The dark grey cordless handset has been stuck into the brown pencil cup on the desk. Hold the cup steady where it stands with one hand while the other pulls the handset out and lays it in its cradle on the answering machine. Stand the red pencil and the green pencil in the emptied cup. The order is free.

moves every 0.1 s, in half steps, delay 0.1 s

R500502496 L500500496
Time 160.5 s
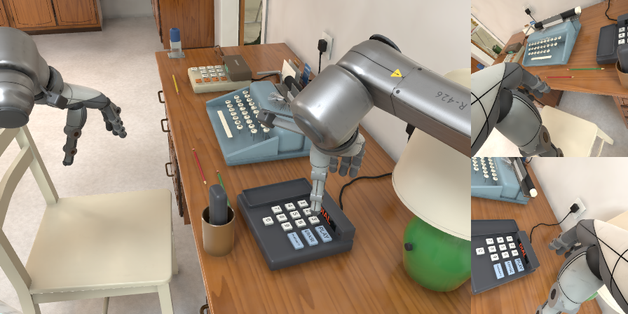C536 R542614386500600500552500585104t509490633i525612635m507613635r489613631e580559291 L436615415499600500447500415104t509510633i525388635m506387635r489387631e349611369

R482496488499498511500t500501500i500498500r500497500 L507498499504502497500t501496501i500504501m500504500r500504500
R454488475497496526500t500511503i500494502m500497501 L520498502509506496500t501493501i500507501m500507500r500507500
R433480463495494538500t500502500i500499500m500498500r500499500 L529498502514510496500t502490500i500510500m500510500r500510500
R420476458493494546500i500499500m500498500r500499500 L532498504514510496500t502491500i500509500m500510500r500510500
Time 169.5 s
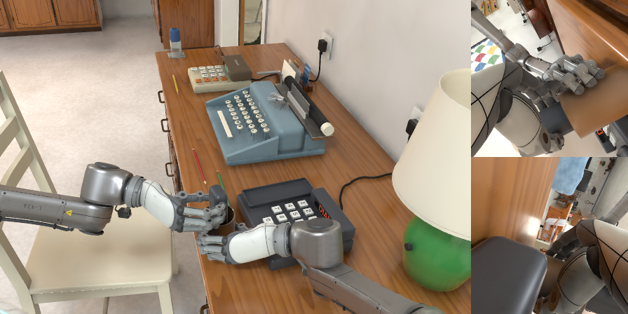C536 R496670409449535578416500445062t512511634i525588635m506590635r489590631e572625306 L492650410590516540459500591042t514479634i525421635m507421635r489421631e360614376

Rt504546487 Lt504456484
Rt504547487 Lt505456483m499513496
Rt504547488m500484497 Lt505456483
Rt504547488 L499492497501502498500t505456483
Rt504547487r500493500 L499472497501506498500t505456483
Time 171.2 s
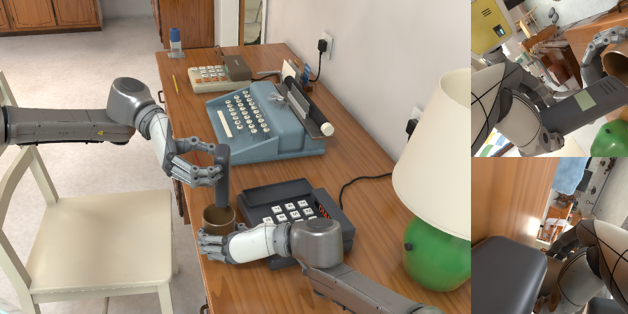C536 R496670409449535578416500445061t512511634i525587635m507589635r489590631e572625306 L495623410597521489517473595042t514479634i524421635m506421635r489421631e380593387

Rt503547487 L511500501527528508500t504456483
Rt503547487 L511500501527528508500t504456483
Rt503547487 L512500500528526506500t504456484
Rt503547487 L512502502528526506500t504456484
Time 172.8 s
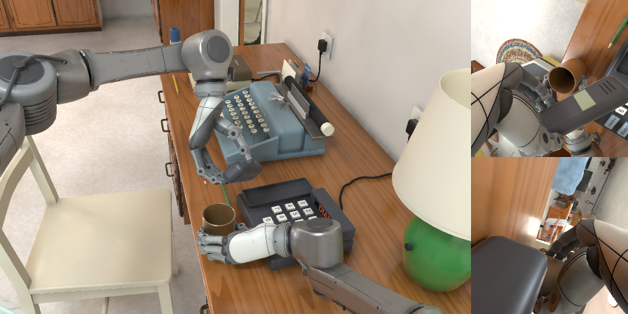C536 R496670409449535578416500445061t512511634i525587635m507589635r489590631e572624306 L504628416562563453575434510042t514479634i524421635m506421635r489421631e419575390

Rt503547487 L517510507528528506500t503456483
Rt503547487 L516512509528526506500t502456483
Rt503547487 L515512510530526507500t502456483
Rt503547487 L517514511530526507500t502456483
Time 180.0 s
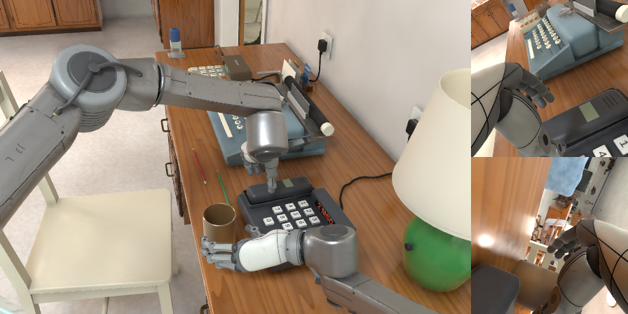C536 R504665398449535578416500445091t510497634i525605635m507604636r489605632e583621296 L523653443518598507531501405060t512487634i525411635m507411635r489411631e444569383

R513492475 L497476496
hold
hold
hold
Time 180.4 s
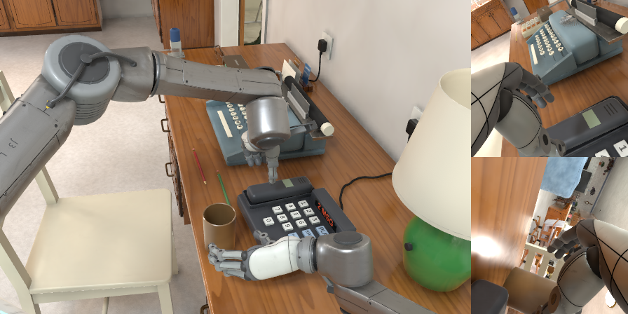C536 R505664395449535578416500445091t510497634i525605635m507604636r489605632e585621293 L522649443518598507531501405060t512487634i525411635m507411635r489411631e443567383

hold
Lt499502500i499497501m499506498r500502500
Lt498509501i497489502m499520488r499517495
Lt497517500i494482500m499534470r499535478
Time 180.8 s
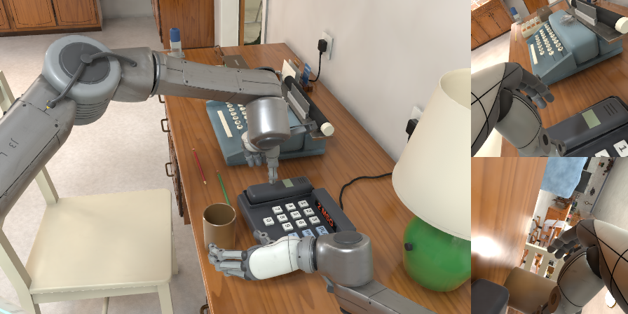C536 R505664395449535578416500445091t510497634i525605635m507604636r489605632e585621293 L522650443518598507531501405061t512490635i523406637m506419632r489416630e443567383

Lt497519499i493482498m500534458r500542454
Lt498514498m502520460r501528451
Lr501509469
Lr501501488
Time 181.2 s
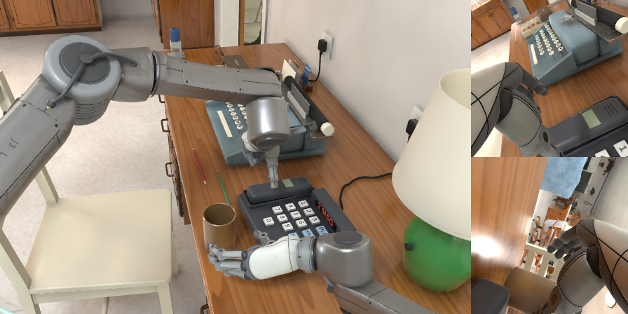C536 R505664396449535578416500445091t510497634i525605635m507604636r489605632e585621294 L522650443518598507531501405073t509510633i517388635m507453583r489457578e443567383

Lm500500497r500500494
L497500496498500499500t501498501i500505501r500500495
R500502496 L500502488490494490500t501494501i500508501
R503500495499500502500 L500506479478488479500t502491501i500511501
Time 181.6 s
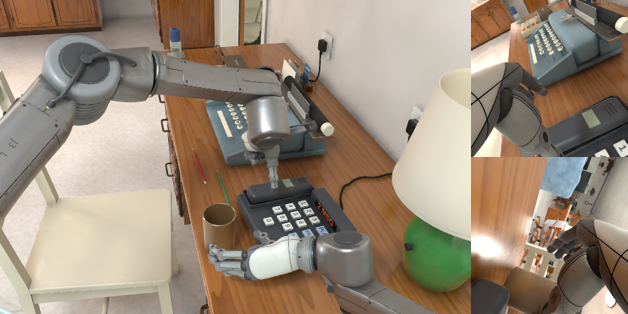C536 R506664395448535578416500445091t510497634i525605635m507604636r489605632e585621293 L523650442522597502533495406067t509507634i517395636m507453581r489457572e442567384

R506500494499502502500 L502508471467484468500t502490500i500510500
R506500494 L506506469462480461500t501493500i500510498
R506500494 L510502465460478457500i500510494
R506498494 L517494464458476456500t501498498i500510491
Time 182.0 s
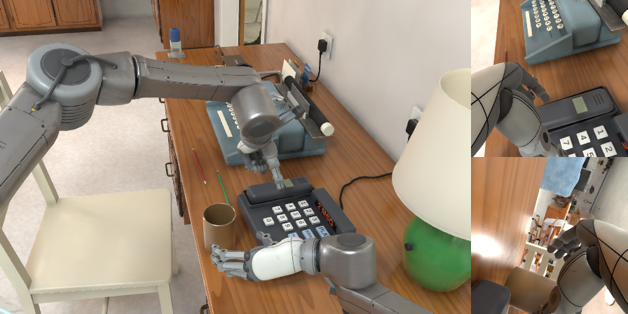C536 R507664395449535579416499446091t510497634i525605635m507604636r489605632e586621292 L526650436545588485540465415051t511498634i517408633m507453581r489457572e432573388

R506498494499502502500 L523486467458474456500t501494499i500510490
R504500493 L527480471460472457500t502491496i500509494
R504500493 L530472475461470458500t502490493i500510497
R506498494498502499500 L531466481460468460500t503490490i501510499
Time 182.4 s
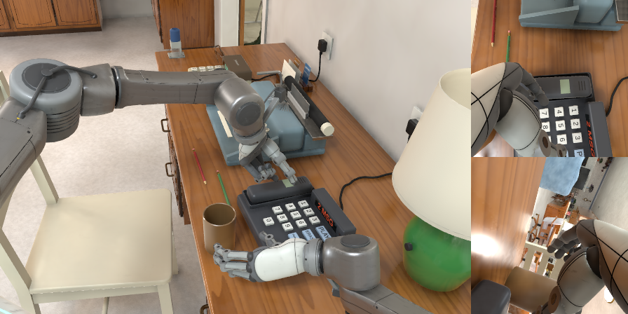C536 R508663394450535579415498447091t510497634i525605635m507604636r489605632e587621291 L534644429575561475539428443033t513487629i517423624m507453581r489457572e424580391

R506498494 L529462489460466460500t502490492i501511500
R506500494499502502500 L528460495461466463500t502490495i501505500
R506500494 L527460501461464463500t502492498i501505500
R507500492 L523458508463464464500t501494500
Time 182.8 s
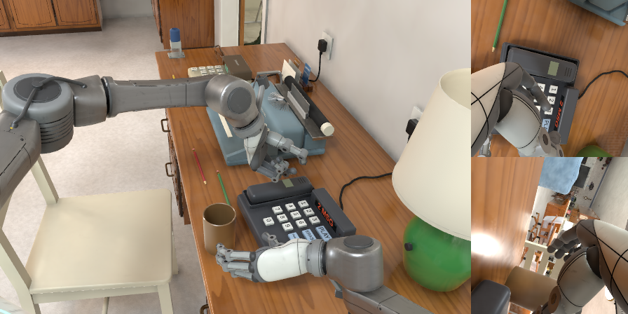C536 R510663393450536579415497448091t510497634i525605635m507604636r489605632e588621290 L540636429592535482529409471019t515476622i518430624m507453580r489457572e420587392

R507498492500502500500 L518458517462462465500t501495500e517544502
R507498492 L515460522461462467500t501493500e518540501
R508498493499502502500 L510460528461460467500t501495500
R508500493497502501500 L505464532462460470500t501496500
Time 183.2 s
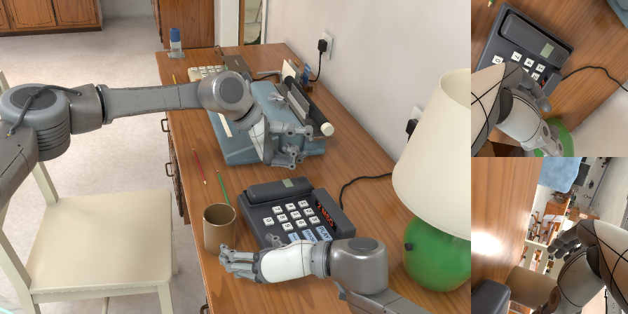C536 R512662392451536580414496449091t510497634i525605635m507604636r489605632e589620288 L544625437600507506507401509010t517469622i519432624m507453580r489457572e418591393

R508498493497502501500 L501466539464458471500i500503499
R509498491499502502500 L496472541463458473500t500493498i501509497m500500497r500499498
R509498491499502502500 L491478545461458472500t500498500i499500500m500500499r500499500
R509498491 L487482548460458473500i499497501m500500501
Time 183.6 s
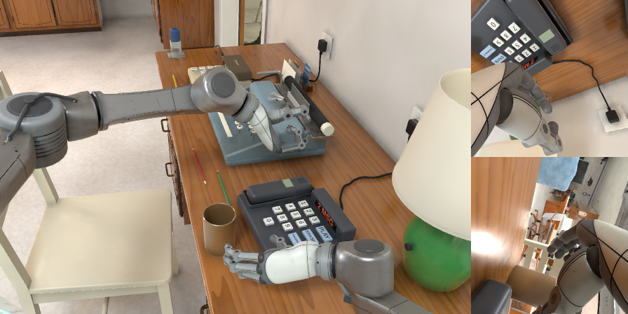C536 R514662391452536580413495450091t510497634i525605635m507604636r489605632e591620286 L543619447595495532484407532003t517464621i519437622m507453578r489456570e416595393

R508498493500502500500 L481488551461458476500m500500502r500500501
R509500491499504502500 L477490551460458478500
R509498491 L473498549460458478500
R509498491499502502500 L470504547459456480500
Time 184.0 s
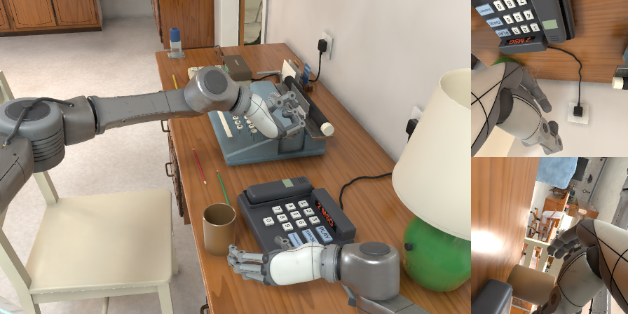C536 R516661390453536581412494452091t510497634i525605635m507604636r489605632e592620284 L538618461577496564454427550007t517466622i518433624m507453580r489456571e414597393

R508498493 L466510545460456482500
R508498493499502502500 L463516543460456482500
R508498493 L458522539457458483500
R508500493498502499500 L455528537457458483500
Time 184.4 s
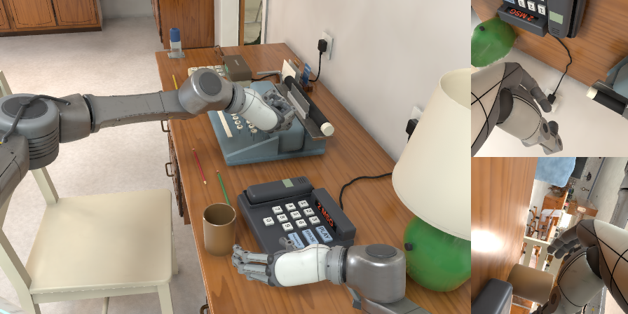C536 R518661389454537581412493453091t510497634i525605635m507604636r489605632e593620282 L529623472553512584430451552007t517466622i518432624m507453580r489456571e412594393

R508500493498502499500 L455534532456458485500
R506498494 L454538525455458487500
R504498493499502502500 L455542516454458488500
R503498495 L457544508453460490500
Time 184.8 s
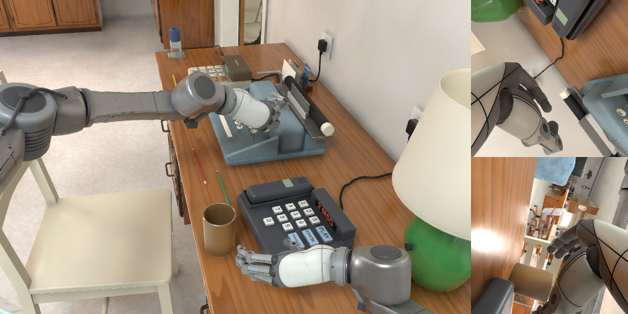C536 R520660389455537581411492454091t510497634i525605635m507604636r489605632e594619281 L520631478532534589414471542007t517466622i518432624m507453580r489456571e412588393

R506500494 L456548501453460490500
R506500494500502500500 L456550497452460492500
R506500494 L456552492450460491500
R505500496 L458554489450462491500
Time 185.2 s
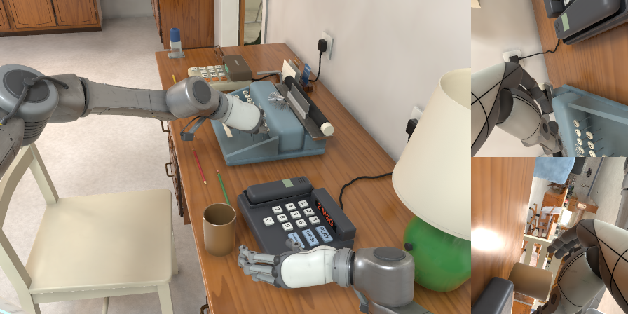C536 R521660388456537582411492455091t510497634i525605635m507604636r489605632e595619280 L510643478511562578403489522007t517466622i518432624m507453580r489456571e414581392

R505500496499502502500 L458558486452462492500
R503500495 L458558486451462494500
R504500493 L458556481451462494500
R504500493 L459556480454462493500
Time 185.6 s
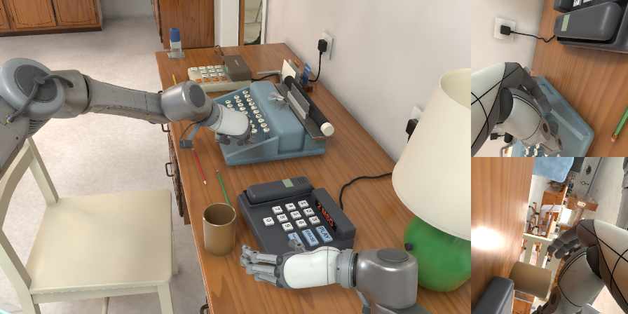C536 R522660387456537582410491456091t510497634i525605635m507604636r489605632e595619279 L499658474496588548400499493007t517466622i518432624m507453580r489456571e416579391

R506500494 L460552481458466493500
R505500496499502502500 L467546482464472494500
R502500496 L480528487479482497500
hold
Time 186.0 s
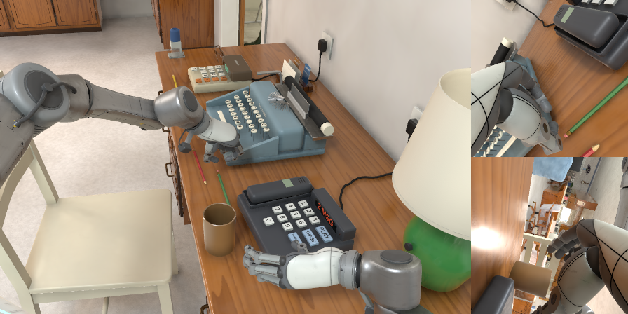C536 R523660387457537582410490457091t510497634i525605635m507604636r489605632e596619278 L494666471493596528403500477007t517466622i518432624m507453580r489456571e417581391

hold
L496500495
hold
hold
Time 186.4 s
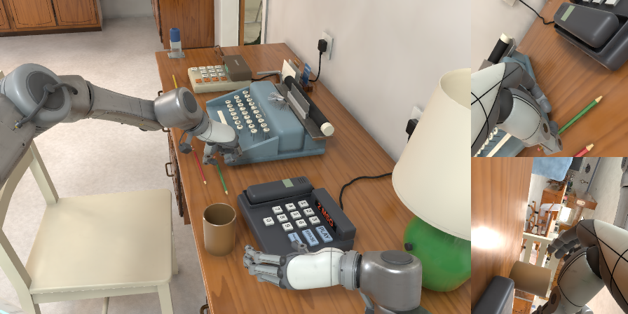C536 R523660387457537582410490457091t510497634i525605635m507604636r489605632e596619278 L494666471493596527403499477007t517466622i518432624m507453580r489456571e417581391

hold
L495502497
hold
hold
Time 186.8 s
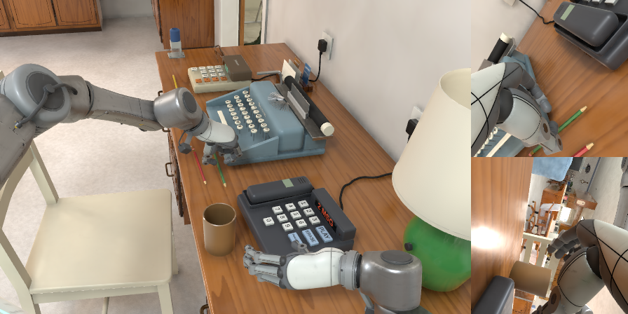C536 R523660387457537582410490457091t510497634i525605635m507604636r489605632e596619278 L494666471493596527403499477007t517466622i518432624m507453580r489456571e417581392

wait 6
L501494489500500500500
L506488485e525536505
L508492489499500497500e527544505
L507502495e534548505
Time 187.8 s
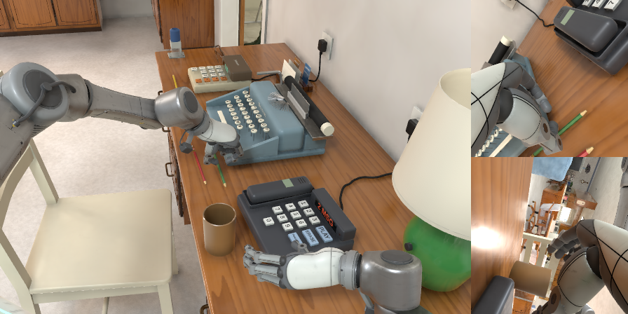C536 R523660387457537582410490457091t510497634i525605635m507604636r489605632e596619278 L495664470494596527403500477007t517466622i518432624m507453580r489456571e416581392

Le536550506
hold
hold
hold
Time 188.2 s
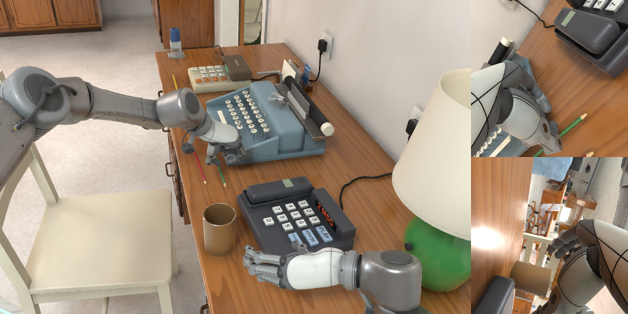C536 R523660387457537582410490457091t510497634i525605635m507604636r489605632e596619278 L496665470494596527403501477007t517466622i518432624m507453580r489456571e417583392

L497500496
hold
L497510496
L497526496
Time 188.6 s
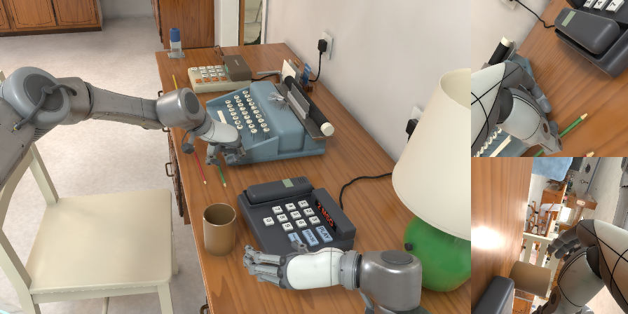C536 R523660387457537582410490457091t510497634i525605635m507604636r489605632e596619278 L496666470494596527403501477007t517466622i518432624m507453580r489456571e417583392

L497540496501498503500
L496544495
L497540496
L496536495
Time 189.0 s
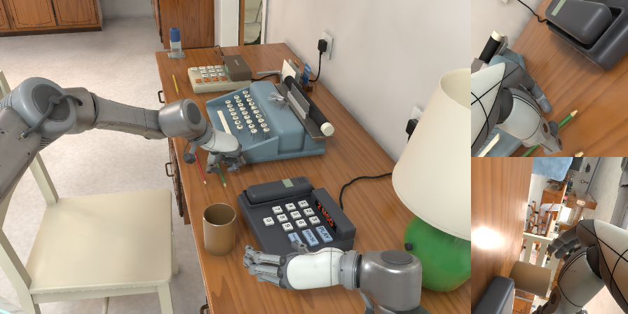C536 R523660387457537582410490457091t510497634i525605635m507604636r489605632e596619278 L496674470493596527403500476007t517466622i518432624m507453580r489456571e418589392

L497530494
L497522494
L498514495
L497506496
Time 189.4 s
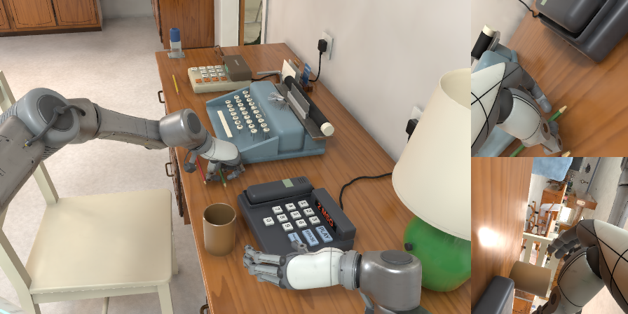C536 R523660387457537582410490457091t510497634i525605635m507604636r489605632e596619278 L496679470493596527403500476006t517466622i518433623m507453580r489456571e419593393

hold
hold
Lt500497501i500502501
Lt501496501i501504501
Lt501495500
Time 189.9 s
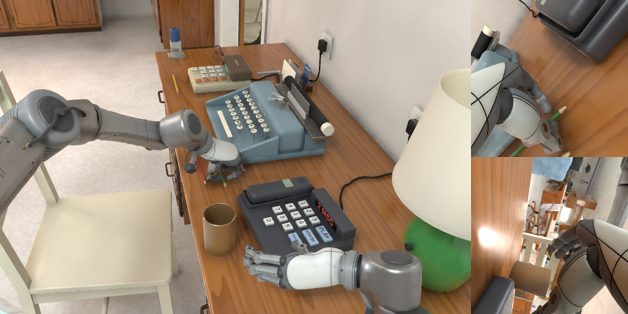C536 R523660387457537582410490457091t510497634i525605635m507604636r489605632e596619278 L497679470493596527403500476003t517463623i519435624m507453580r489456571e419593393

Lt501494500i500505500
Lt501494500i500505500
Lt501495500i500505500
Lt501496500i501505500
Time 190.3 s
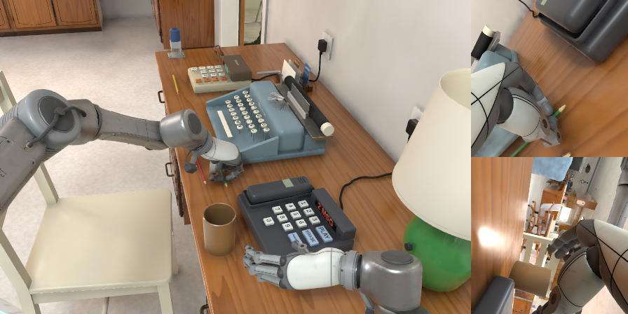C536 R523660387457537582410490457091t510497634i525605635m507604636r489605632e596619278 L497679470493596527403500476000t518457623i519439624m507453580r489456571e419593393

Lt500499500i500501500
L494506494t500496498i500503498m500500499r500500499
Lt501494497i501505497m500500497r500500497
Lm500500496
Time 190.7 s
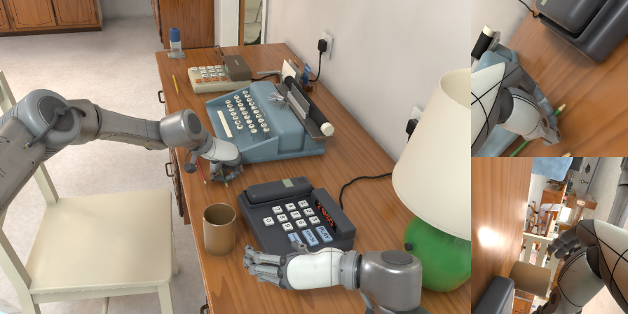C536 R523660387457537582410490457091t510497634i525605635m507604636r489605632e596619278 L496679470493596527403500476000t518456623i519439624m507453579r489456570e419593393

Lr500500497
Lm500500497r500500497
Lm500500497r500500497
hold
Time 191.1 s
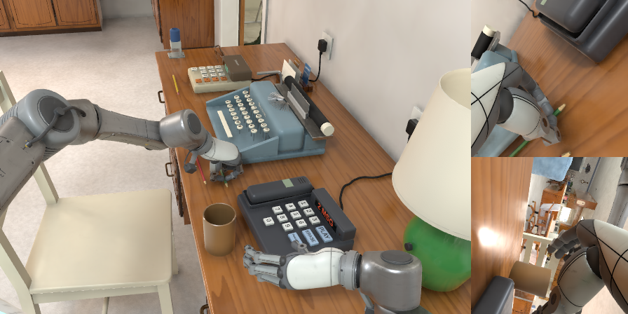C536 R523660387457537582410490457091t510497634i525605635m507604636r489605632e596619278 L496679470493596527403500476000t519456622i519439624m507453575r489456566e419593393

L497504489496500500500
L499504477486500497500
L504504463478500495500
L506506455472500494500m500499499r500499499
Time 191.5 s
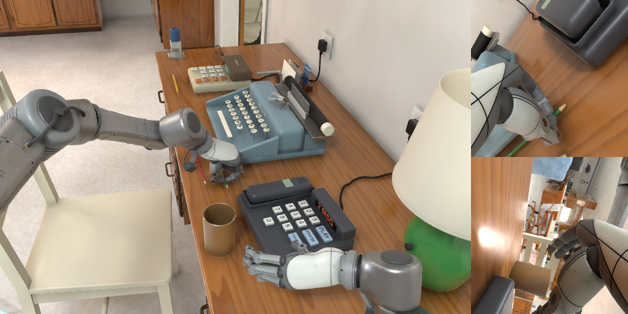C536 R523660387457537582410490457091t510497634i525605635m507604636r489605632e596619278 L497679466496598519403500476000t519456622i519439624m507453574r489456565e418593393

L505506453469500494500
L505506457473500495500
L501508469481500497500
hold
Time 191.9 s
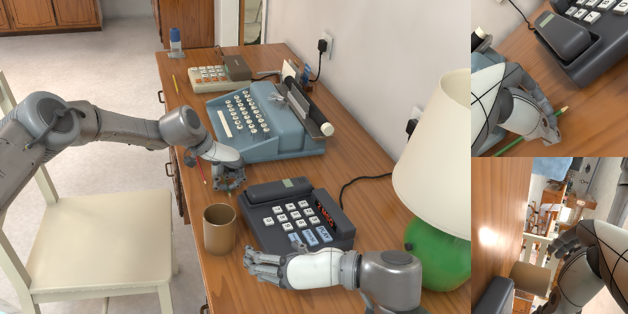C536 R523660387457537582410490457091t510497634i525605635m507604636r489605632e596619278 L499679458500600501403500476000t519456622i519439624m507452573r489455564e418594393

hold
hold
L496502495500500500500
hold
hold
hold
L496502495
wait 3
